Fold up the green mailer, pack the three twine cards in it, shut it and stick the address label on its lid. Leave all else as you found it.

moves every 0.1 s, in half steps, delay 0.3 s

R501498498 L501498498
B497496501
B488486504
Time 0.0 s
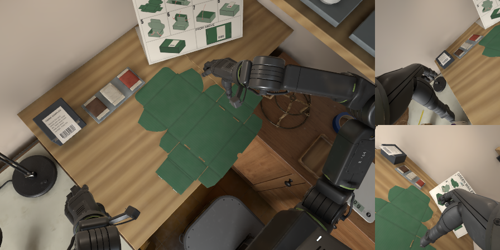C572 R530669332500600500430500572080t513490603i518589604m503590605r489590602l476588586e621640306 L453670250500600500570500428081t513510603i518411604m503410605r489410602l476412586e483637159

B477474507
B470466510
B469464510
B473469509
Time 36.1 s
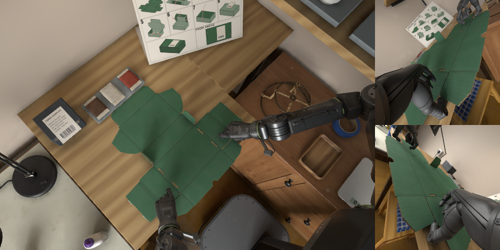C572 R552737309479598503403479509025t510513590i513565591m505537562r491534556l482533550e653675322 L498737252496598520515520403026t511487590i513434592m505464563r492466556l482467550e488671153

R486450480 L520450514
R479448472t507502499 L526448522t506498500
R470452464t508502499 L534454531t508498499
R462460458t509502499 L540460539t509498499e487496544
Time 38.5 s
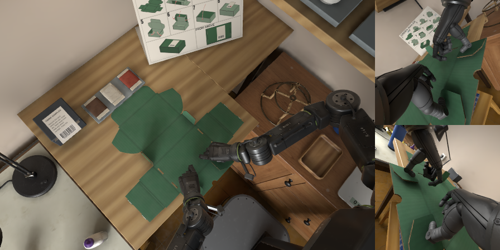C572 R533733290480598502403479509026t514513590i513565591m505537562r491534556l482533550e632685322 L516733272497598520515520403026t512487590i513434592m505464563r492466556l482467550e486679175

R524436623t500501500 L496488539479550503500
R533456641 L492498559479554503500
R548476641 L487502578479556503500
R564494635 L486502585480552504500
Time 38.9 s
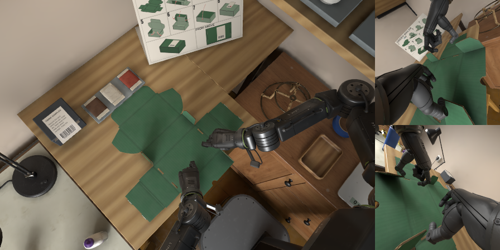C572 R535717303479598503403479509026t514513591i513565591m505537562r491534556l482533550e638672326 L516725274498599513496513401026t512487590i513434592m505464563r492466556l482467550e483667180

R577520623e569468490 L490498565487536502500
R580548607
R562586579 L500496506500506500500
R540608549
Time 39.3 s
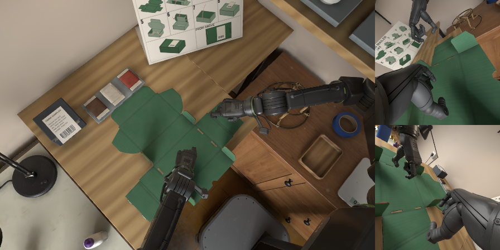C572 R543715324479598502403479509025t514513590i513565591m505537562r491534556l482533550e647666326 L513726287498600502468502405026t513487590i513434592m505464563r492466556l482467550e484659194

R517588523
R506548508 L500502497
hold
hold
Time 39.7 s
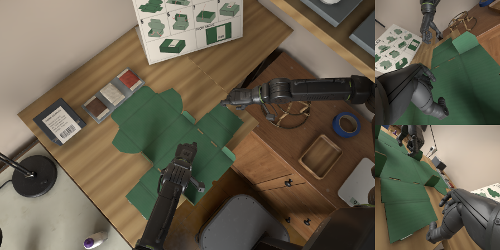C572 R553729338479598502403479509025t514513590i513565591m505537562r491534556l482533550e654666324 L513726289498600501464501407026t513487590i513434592m505464563r492466556l482467550e486657199

hold
hold
hold
L498500496
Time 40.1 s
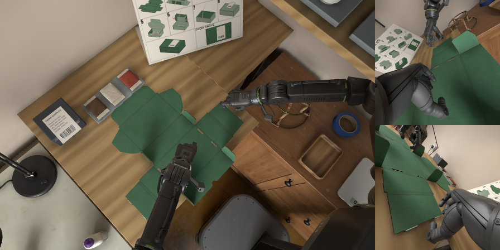C572 R554733339479598502403479509025t514513590i513565591m505537562r491534556l482533550e654668324 L513726289498600501464501407026t513487590i513434592m505464563r492466556l482467550e486658199

L498500496
R498498496
hold
L500498497
hold
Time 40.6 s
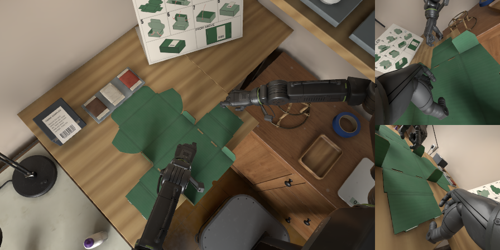C572 R553733339479598502403479509025t514513590i513565591m505537562r491534556l482533550e654668324 L513726289498600501464501407026t513487590i513434592m505464563r492466556l482467550e486658199

hold
Lt501500501i500499501
Lt501503507i500494508m499499510r500501504l500500501
Lt501511512i502486512m498488529r499499521l501502511
Lt500519512i502483511m498469539r497478542l499492531
Lt501518506i504487505m499451531r498451542l495465539
Lt499512501m500463515r499450525l493448525
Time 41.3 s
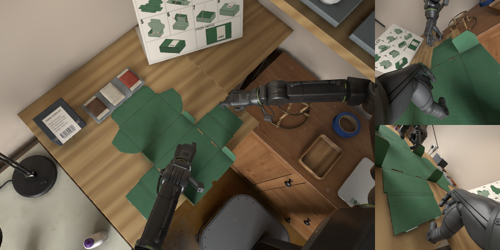C572 R553733339479598502403479509025t514513590i513565591m505537562r491534556l482533550e653668324 L513726289498600501464501407030t514489595i513430597m505464568r492467558l482468551e486658199

Lt499506499i503496499m500478502r500463505l495456506
Lm500489499r500483498l499477495
Ll500490495
Li500499500m500496500
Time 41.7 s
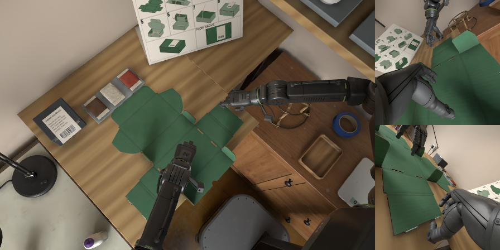C572 R553733339479598502403479509025t514513590i513565591m505537562r491534556l482533550e653668324 L513726289498600501464501407080t514509604i517414605m503418606r489421604l477429592e486658199

hold
R500500497 L500500497t500492501i500508501m500504500r500503500l500507504
R501508496 L500506497t500491501i500508501m500510500r500509500
R501516493 L501512496t500492501i500507501m500510500r500510500
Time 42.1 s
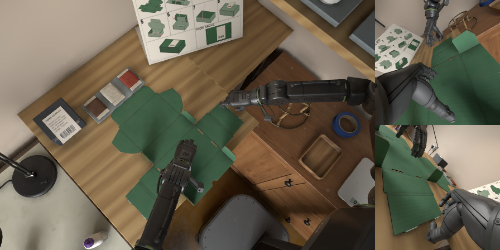C572 R553733339479598502403479509025t514513590i513565591m505537562r491534556l482533550e653668324 L513726289498600501464501407081t513511603i518411604m503410605r489410602l476414586e486658199

R502522491500502500500 L501518496t500495500i500504500m500505500r500504500l501501500
R502522491 L501518496500502500500t500496500m500500501r500503500l501500500
L501518496t500488501i500506501m500502500
R501506496 L501518496t499500500i500501500m500502500
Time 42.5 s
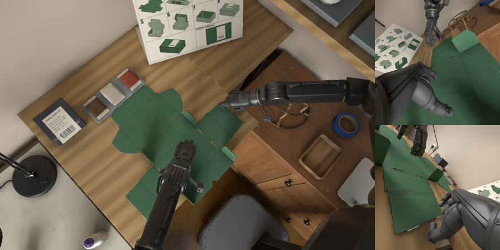C572 R553735338479598502403479509025t514513590i513565591m505537562r491534556l482533550e653669324 L513727289498600501464501407070t513502604i518419605m503420605r489419602l476420590e486659199

L500518497i500499500
R500504497t500499501 L498518499
L500520497t500503500
Rt501498501 L501520498
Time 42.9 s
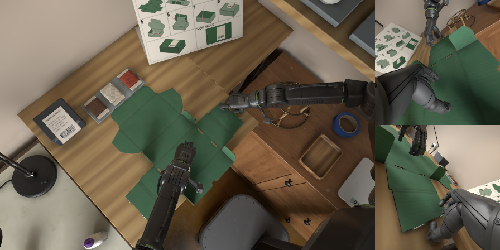C572 R554737338479598503403479510024t513514590i513565591m505537562r491534556l482533550e653670324 L513731288498600501463501407061t513496605i518423606m503421605r489421602l477420590e486661199

L501518498e504506508
R500504497t501498501 L501518498
R495504493 L500520497
R489504488 Lt501498500
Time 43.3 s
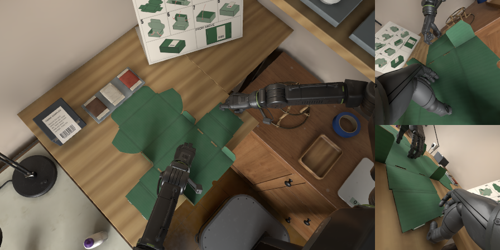C572 R554737338479598503403479510024t513514590i513565591m505537562r491534556l482533550e653670324 L513734288499600501463501407066t512500605i518421606m503422605r489421602l477420590e486662200

R485504484t502497501 Lm500498501
R485504484
R488506487t503499501 Lm501497501
R488506490t505500500 Lt502496501
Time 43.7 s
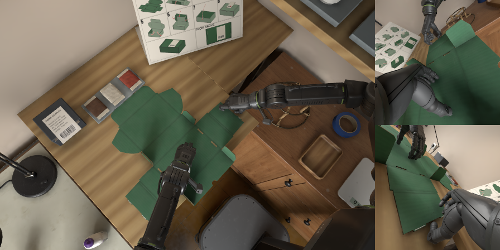C572 R553737337479598503403479510025t512513590i513565591m505537562r491534556l482533550e652670324 L513734289498600502463501407067t512502604i518422606m503423605r489421602l477420590e486662200

R489502491t507501500 Lm501496501
R489498491t509501500 Lt502495501i500498499m501495501
R491492492t510502500
R489486491t511503500 Lt502494501m501494501
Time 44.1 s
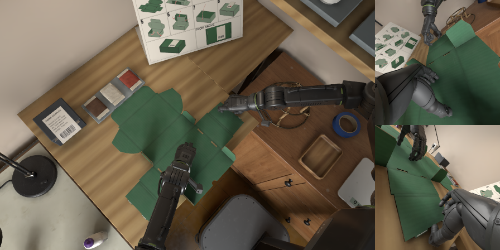C572 R552736335480598503403479510028t508511591i513565591m505537562r491534556l482533550e651671324 L513734289498600502463502407067t512502604i518423606m503423605r489421602l477420590e486662200

R489478488t512504499 Lt502493501i500499500
R488470487t513505498 Lm500493502
R485464484t513506497 Lt502492501i500501501m500492502
R481462482t513507497 L500518494t502491501
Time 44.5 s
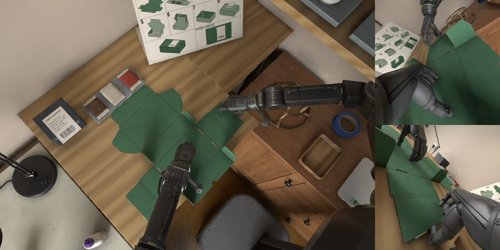C572 R552735335480598503403479510029t508509592i513565591m505537562r491534556l482533550e651670324 L513734289498600502463501407068t512503604i518421605m504424604r489421602l477420590e486662200

R477464478t512507497 Lm500492501
R480466480t497501500 Lt503491501m500492501
R481470482t493498501
R481476482t493497501
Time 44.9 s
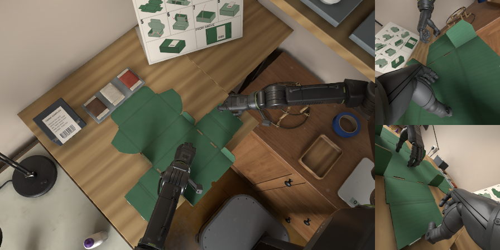C572 R550730333479598503403479509025t519514590i513565591m505537562r491534556l482533550e651669324 L513734289498600502463502407067t512502604i518421605m504423605r489421602l477420590e486662200

R486484488t496498501
R492492494
hold
Lm499494501
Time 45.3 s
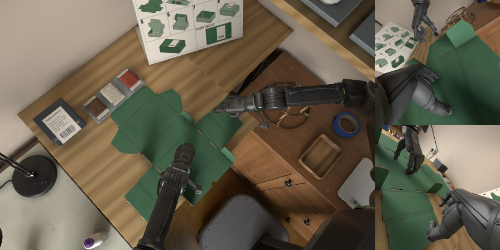C572 R546725330479598503403479510024t515514590i513565591m505537562r491534556l482533550e650669325 L512734288498600502463501407066t512500604i518422606m504421605r489421602l477420590e486662200

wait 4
R500502503 Lt503492501
R500504506
hold
hold
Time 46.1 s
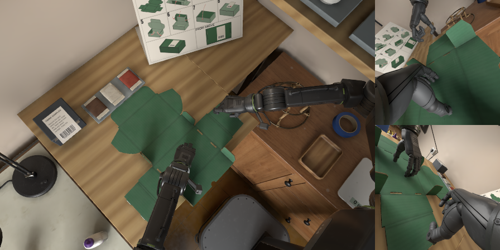C572 R545724329479598503403479510025t513513591i513565591m505537562r491534556l482533550e650669325 L512734288498600502463501407066t512501604i518422606m504421605r489421602l477420590e486662200

Lt503491501
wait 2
R522514524e514490499 L501520498
R543530545e524488497 L501522498
R547556550500502500500e522496495 Lm499494501
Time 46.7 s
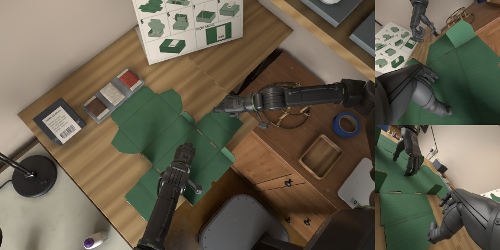C572 R546724329479598503403479510025t513513591i513565591m505537562r491534556l482533550e650669325 L512734288498600502463501407066t512501604i518422606m504421605r489421602l477420590e486662200

R534572537
R517564520
R503544505
R492520494 Lt503490501
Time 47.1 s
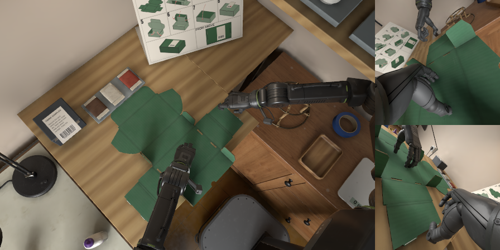C572 R552732336479598503403479510025t513513591i513565591m505537562r491534556l482533550e652668324 L513734288498600502463501407066t512501604i517422606m503421605r489421602l477420590e486662200

R486508486 Li500500499
R486506488
R490506494 Lt504490501
Rt504499500
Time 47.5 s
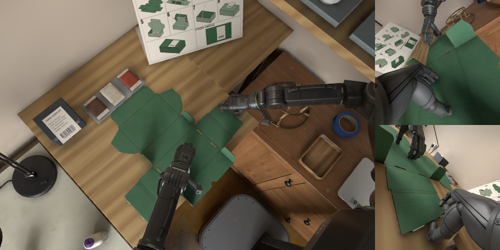C572 R552737336479598503403479511025t512514590i513565591m505537562r491534556l482533550e652670324 L513734288498600502463501407066t512500604i518422606m503421605r489421602l477420590e486662200

Lm499493501
Rt506500500 Li500500501
R495508496499498502500 Lt505489501m500493501
R497508497498486499500t507501500
R497508497500470497500t508501500
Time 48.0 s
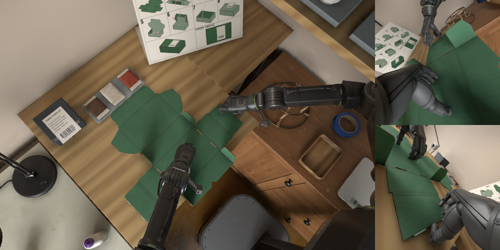C572 R552737335480598503403480510026t509512590i513565591m505537562r491534556l482533550e651671324 L513734288498600502463501407066t512501604i518422605m503422605r489421602l477420590e486662200

R497508497500458494500t509500500
R497506495498452496500
R493506489498448496500 Lt505489500i500500499
R495506485498450499500
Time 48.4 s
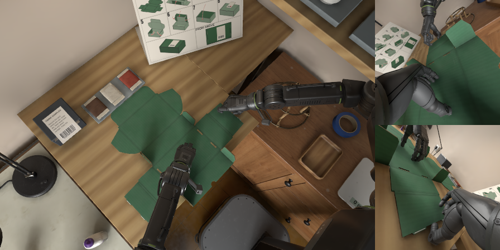C572 R552737335481598501402481500025t512513590i513565591m505537562r491534556l482533550e649669325 L513734288498600502463501407067t512501604i518421606m503421605r489421602l477420590e486662200

R492506485500464500500 Lt505489500
R490506487t503501500 Lm500493501
R491504489t502501500 Lt505489501i500500501
R492500491t502502500
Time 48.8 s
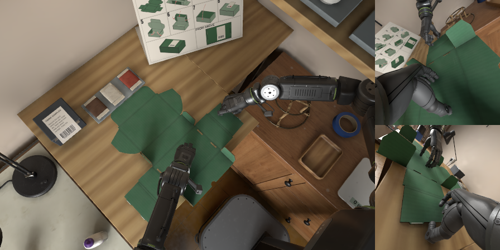C572 R552737334485599496405484472026t516512590i513565591m505537562r491534556l482533550e645672325 L512734288498600502463501407066t512500604i518422605m503421605r489421602l477420590e486662200

R492496491t502503500
R491490492
R491482492t502504499 L501522498
R491474489t502506498 Lt505488502
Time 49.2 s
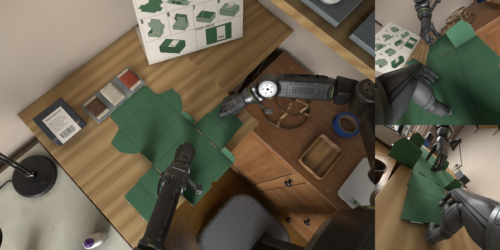C572 R551737333485599496407484467028t515511591i513565591m505537562r491534556l482533550e645672325 L513734288498600502463501407066t513501604i518421606m503422605r489421602l477420590e486662200

R488466487
R481462482498500499500t502507497e495478506 Li500500499m499492501
R477460478t503508497 Lt505487501
R471464473 Lt502493501m500497501
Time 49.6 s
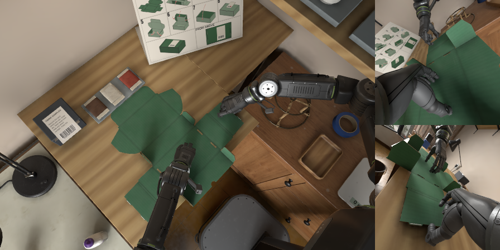C572 R551734333485599496407484467029t514509592i513565591m505537562r491534556l482533550e645671325 L513734288498600502463501407066t513501604i518422606m504422605r489421602l477420590e486662200

R468470470t504509496 Lt501490501i500503501m500500501
R466478469 Lt501489500i500504501m501501500
R472490474 Lt501490501i500503501
Lt502491501
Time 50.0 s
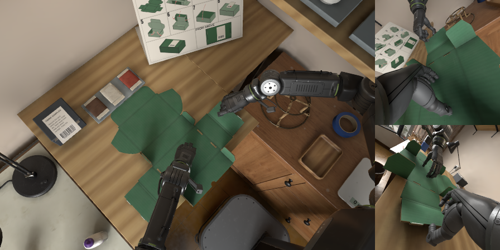C572 R549727331485599496407485467028t513510591i513565591m505537562r491534556l482533550e645667326 L513734289498600502463501407066t512501605i518422605m503423605r489421602l477420590e486662200

Lt502492501m501500501
R493510496t499499501 Lt501494500i500502500
Rt499497502
Rt498496502
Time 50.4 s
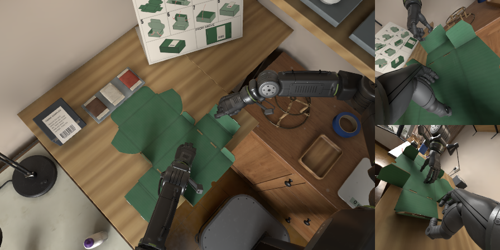C572 R546723327486599495407485467019t517519587i513565591m505537562r491534556l482533550e643666327 L513734288498600502463501407066t511501604i518422605m503423605r489421602l477420590e486662200

Rt497495502 Lt501494501m500499500
Rt497495502 Lt501495501i500501500
Rt498495502 Lt501496501
hold
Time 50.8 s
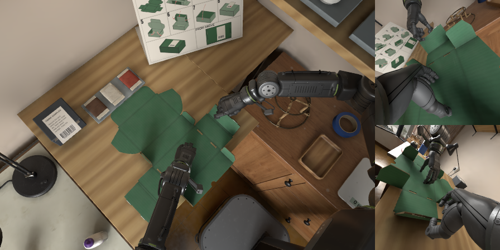C572 R546723327485599495407484467020t517518588i513565591m505537562r491534556l482533550e643666327 L513734289498600502463501407067t511502604i518422605m503423605r489421602l477420590e486662200

R497512500500502503500t500498501 Lt502496501
R510514516499512507500t501499501 Li500500501m501498501
R524518533497522513500t502500500 Lt502497501
R530528541494526516500t502501500
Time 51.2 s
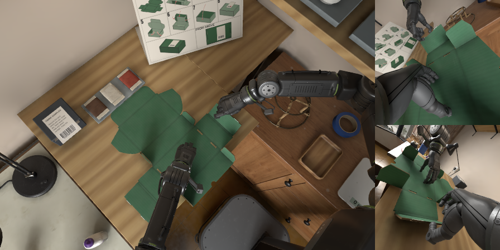C572 R546723327485599495407485467027t514512590i513565591m505537562r491534556l482533550e643666327 L513734289498600502463501407067t511502604i517422605m503424604r489421602l477420590e486662201

R530538539494526519500t501502500
R524552528496524523500t499502500 Lt501494501i500502500m500499501
R510558513498522524500t498501500 Lt501491501i499503500m500500501
R491546492499516517500t498501500 Lt501489500i499504500m500501500
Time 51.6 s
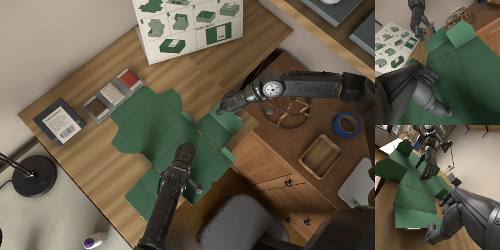C572 R549726333478597495405478478027t515511591i513565591m505537562r491534556l482533550e650668325 L513734289499600502463501407066t512502604i518422606m503423605r489421602l477420590e486662200

R474520475e485504503
R471472470 Lt501490500
R472428474 Lt501492501i500503500m500500501
R472404471 Lt501493501i500502500m500499501
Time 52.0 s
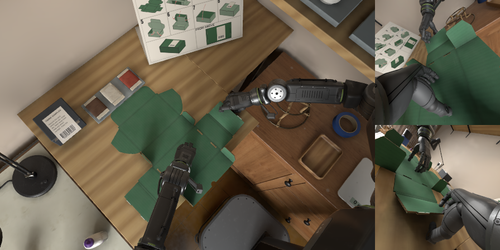C572 R550734335466594497407466490025t514513591i513565591m505537562r491534556l482533550e652673323 L513734289498600502463501407066t511502604i518422605m503423605r489421602l477420590e486662200

R464402465 Lt501495501
R454410453t500500499 Li500501501
R443420444 Lt501496501
R437432436
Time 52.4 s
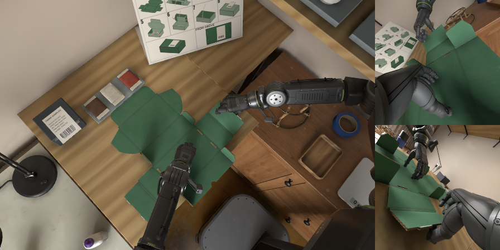C572 R545723329465594497407465491025t513513591i513565591m505537562r491534556l482533550e650664326 L513734289498600502463501407067t512502604i518422605m503423605r489421602l477420590e486662200

R432446429
R426464424t501500500 Li500500499
R429478426e430508506
R449490449 Lt501495501i500501500
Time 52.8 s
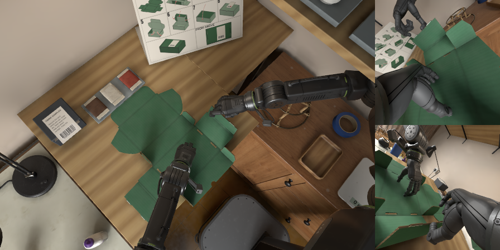C572 R536709320466594497407466490026t513513590i513565591m505537562r491534556l482533550e643659328 L513734289499600502463502407066t512502604i518422606m503423605r489421602l477420590e486662200

Lt501495501
Rt499500500 Lt501496501i500500501
hold
Lt501497500
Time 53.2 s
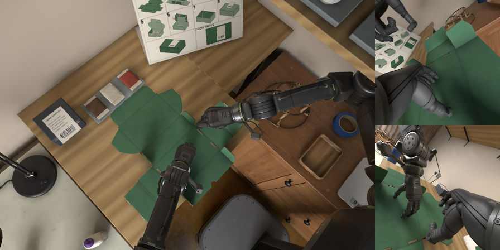C572 R525705309466594497407466490026t514513590i513565591m505537562r491534556l482533550e633660328 L513734289498600502463501407067t512502604i518422605m503424605r489421602l477420590e486662201

Lt501494500i500502500
Lt501490500i500504500m500500501
R506502505500498500500t500502500i500497500 Lt501491501i500503500
R531506529500488500500t501504500 Lt501493501i500502500
R556512555499480502500e555488497 Lt501494501m500499500
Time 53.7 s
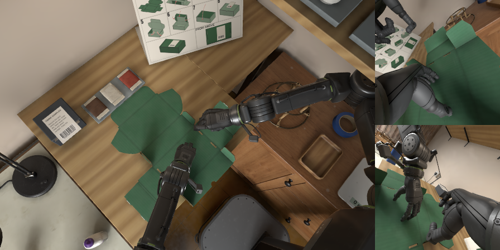C572 R525705308466594497407465490026t513513590i513565591m505537562r491534556l482533550e633660328 L513734289499600502463501407067t512502604i518422606m503423605r489421602l477420590e486662200

R577518579499472504500t501504500i501495499m500500499r500500499l500500499e577524489 Lt501495501i499501500
R590528589498466506500t500499500i500499500m499500500r501500500l501500500 Lt501496501
R595540591498458506500t500501500i501496499r500500499 Lm500499501
R595552589496452507500t500508498i501492497m500500498r500500498l500500498
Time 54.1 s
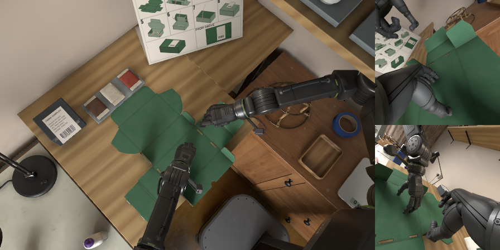C572 R533707316466594494408465482020t514516590i514562591m505537562r491534555l482533550e641659328 L513734289498600502463501407067t512502604i518422605m503423604r489421602l477420590e487662201

R581574574495454509500t500501500i500499500m501500500r499500500l499500500 Lt501497501
R560598553496464507500i499504501r500500501l500500501
R529596525498476506500i499506502
R498572496m500500501 Lt501497500
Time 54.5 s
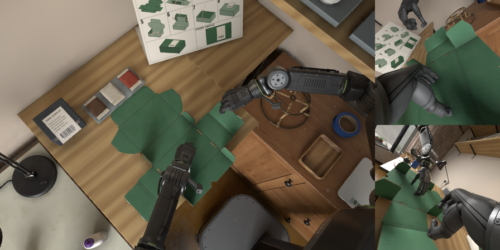C572 R547714329465593485415462462013t514520590i515556589m505537561r492534554l482533549e649667325 L513734289498600502463501407067t512502604i518422605m503423605r489421602l477420590e486662201

R478542476e476518501 Li500499500
R469526468
R474516472
R485510484
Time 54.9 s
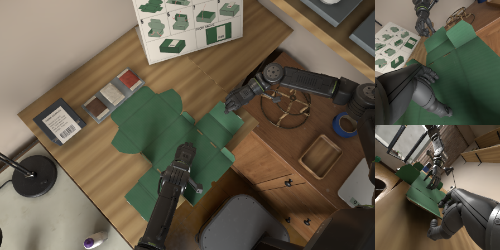C572 R551729332464591478423458452019t514517590i514561591m506537562r492534556l482533550e645678323 L513734289498600502463501407067t512502604i518422605m503424605r489421602l477420590e486662200

hold
R498502499
hold
hold
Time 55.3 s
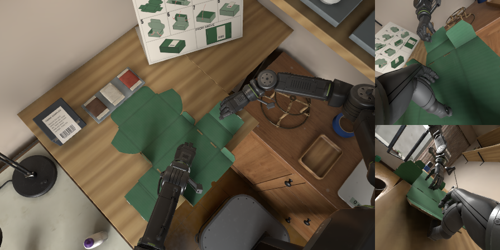C572 R548731329465591478423459452019t514517590i514561591m506537563r492534556l482533550e644678323 L513734289498600502463501407067t512502604i518422605m503423605r489421602l477420590e486662200

hold
R498500499
R497500497
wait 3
R497490497t500503500i500497500
R494480495t501505500i501495500
R494476492501500498500
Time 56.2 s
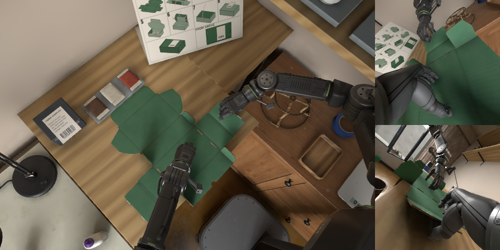C572 R548731329465591479423459452019t514517590i514561591m506537563r492534556l482533550e644678323 L513734289498600502463501407067t512502604i518422605m503423605r489421602l477420590e486662200

R494476492503500497500i500495500
R494478492501500496500t500501500i500495500
R494480492501500496500t499496500i500495500
R494482492501500496500i501495500
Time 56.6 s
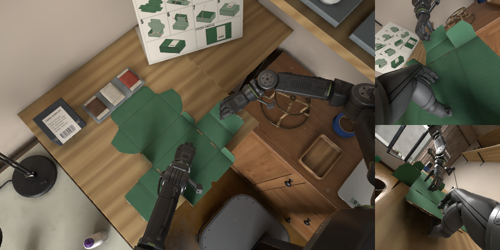C572 R548729328465591479423459452013t514521590i514557591m506537563r492534556l482533550e644677324 L513734289498600502463501407067t512502604i518422605m503423605r489421602l477420590e486662200

R492482494504500495500t500497500i501495500
R494486495i500495500
R495490496503500497500i500495500
R498494496501500496500i500495500
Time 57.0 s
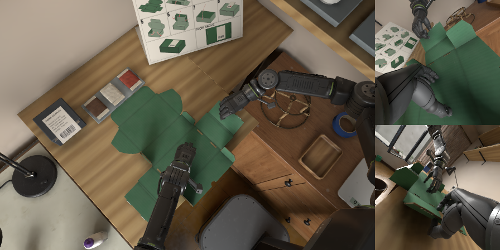C572 R547725327467592480422461451013t514519591i515552592m506537563r492534556l482533550e644675324 L513734289498600502463501407067t512502604i518422605m503423605r489421602l477420590e486662200

R498496496502500494500i501495500
R500496497t500503499i500499499l500500499
R498494496505498494500t501506498i501498497m500500498r500500498l500500498
R489476488511494483500t501510497i501495495m500500497
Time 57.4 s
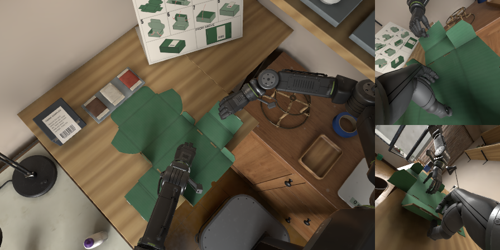C572 R546723326470593481421464451010t514518591i516545592m506537563r492534556l482533550e644673325 L513734289498600502463501407067t512502604i518422605m503423605r489421602l477420590e486662200

R477456475519492471500t501509497i502494496r500500497l501500498
R463444463524492465500t500508498i501494498m500500497l501501498e442436519
R455446454524492465500t501508498i501494499m500500497r500500498
R449456449522492468500t501509497i500494498r500500498l500500498
